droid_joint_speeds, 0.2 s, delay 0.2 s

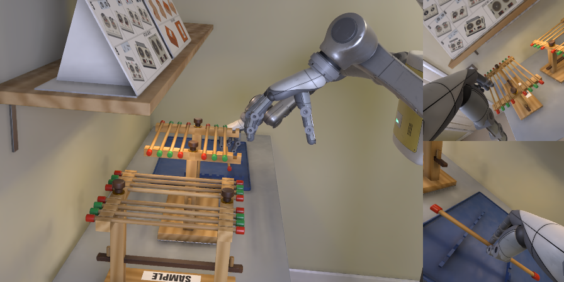R joints 43 79 -80 96 38 -22 61, 633 -495 84, 2 1 -100, 100 7 2, 0, tips 17 40 134, 17 61 135, 7 48 72, -11 45 64. L joints 22 86 8 130 79 -88 46, 519 429 461, 0 0 -100, -100 0 0, 104, tips 9 10 133, 25 -112 135, 6 -113 135, -11 -113 131. Torso joints 892. Base. Camera 616 1404 755, 4 -95 -31, -100 -7 6

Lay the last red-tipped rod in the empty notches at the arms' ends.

[0.18, 0.22, 0.07, 0.58, 0.10, -0.21, 0.01, 1.00, 0.000, 0.000, 0.000, 0.000, 0.000, 0.000, 0.000, 0.000, 0.000, 0.000, 0.000, 0.000, 0.00, 0.00, 0.00, 0.00, 0.00, 0.00, 0.00, 0.00, 0.000, 0.000, 0.000, 0.000, 0.000, 0.000, 0.000, 0.000, 0.000, 0.000, 0.000, 0.000, 0.000, 0.000, 0.000, 0.00]
